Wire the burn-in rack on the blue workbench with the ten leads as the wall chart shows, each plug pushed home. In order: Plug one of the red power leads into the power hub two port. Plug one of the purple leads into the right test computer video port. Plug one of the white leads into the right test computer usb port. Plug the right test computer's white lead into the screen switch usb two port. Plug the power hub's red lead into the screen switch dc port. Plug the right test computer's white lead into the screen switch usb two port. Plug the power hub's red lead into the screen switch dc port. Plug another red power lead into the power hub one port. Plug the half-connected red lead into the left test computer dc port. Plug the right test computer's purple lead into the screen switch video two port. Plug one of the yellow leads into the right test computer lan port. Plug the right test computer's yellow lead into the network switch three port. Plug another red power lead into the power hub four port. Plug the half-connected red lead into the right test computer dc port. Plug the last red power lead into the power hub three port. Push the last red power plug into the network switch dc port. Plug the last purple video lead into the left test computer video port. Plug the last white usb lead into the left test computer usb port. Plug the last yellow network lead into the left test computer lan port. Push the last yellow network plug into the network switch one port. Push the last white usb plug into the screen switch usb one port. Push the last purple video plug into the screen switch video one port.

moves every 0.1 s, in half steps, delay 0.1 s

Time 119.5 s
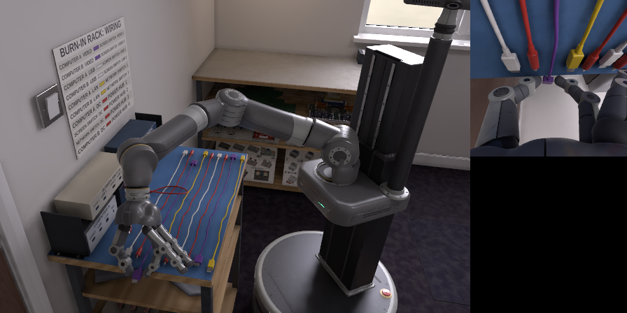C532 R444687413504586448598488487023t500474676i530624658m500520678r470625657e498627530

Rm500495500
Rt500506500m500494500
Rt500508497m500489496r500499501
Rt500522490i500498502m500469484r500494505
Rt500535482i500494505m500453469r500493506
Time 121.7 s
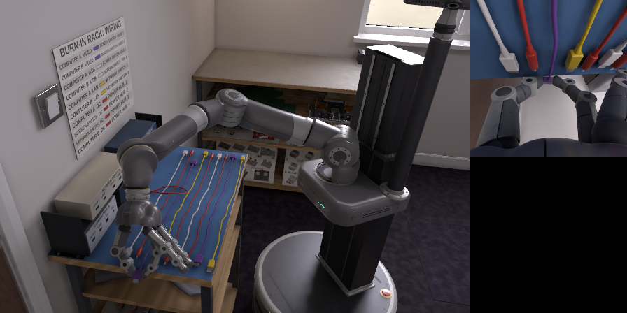C532 R445687413504586449598487487014t500479675i530622660m500516677r470626655e498626530

R500430513503502503500e513462500
R502420520508504503500e518452497
R504426546515512501500e527438509
R505438575522520499500e535430522
R505452599523526495500e540432532
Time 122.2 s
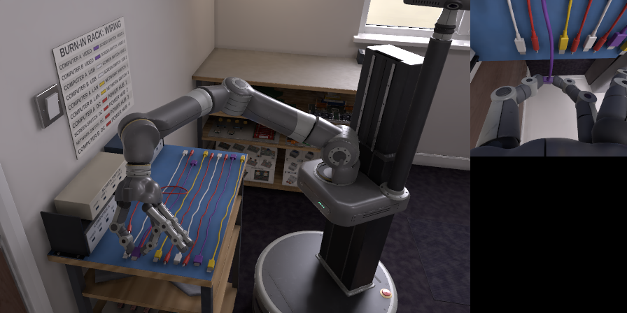C532 R445668422499590456597491479014t500479675i530622660m500516677r470626655e504612533

R506464608523532493500e542438539
R506474614520538492500e545446549
R508482616515544492500e550452559
R512492618510550495500e557458569
R514496616505554497500e563460576
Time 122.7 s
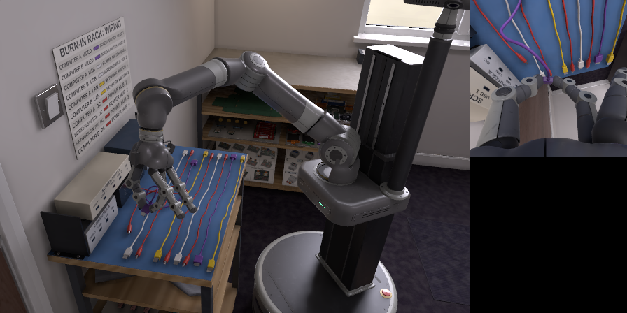C532 R447660452492596473583492445014t500479675i530622660m500516677r470626655e518597549

R513498618503554499500e568464573
R513500618503556499500e573466566
R514502616502556501500
R513502614499554502500
R511506613498552506500
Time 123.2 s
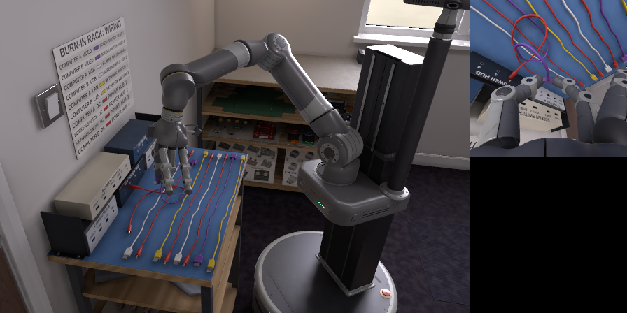C532 R450660485479596482543493410014t500479675i530622660m500516677r470626655e539588567

R507510612497548514500e581480548
R503514606499542523500e585486547
R498520602498538531500
R495526597498532537500
R493528590502528539500
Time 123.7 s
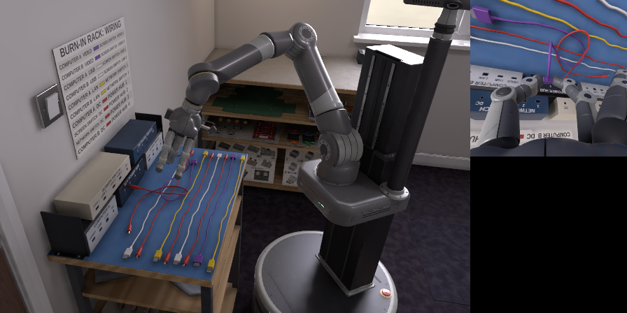C532 R450665518450586494501493400014t500479675i530622660m500516677r470626655e563583578

R486536573503522535500e547478492
R478544554506516527500e511486487
R470546532505510516500e478496489
R468544513505504510500e460508493
R471540505504500506500
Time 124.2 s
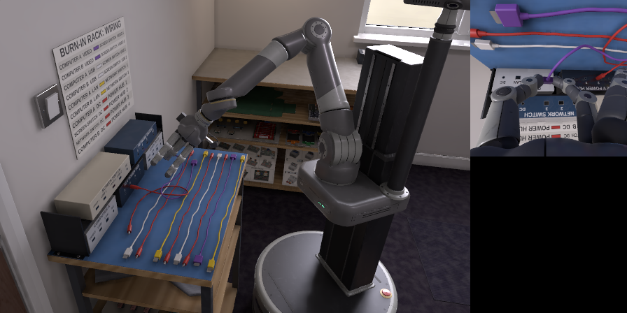C532 R445675531433574504488495401014t500479675i530622660m500516677r470626655e564580576

R476532503505498504500
R485516501
hold
hold
R501500498
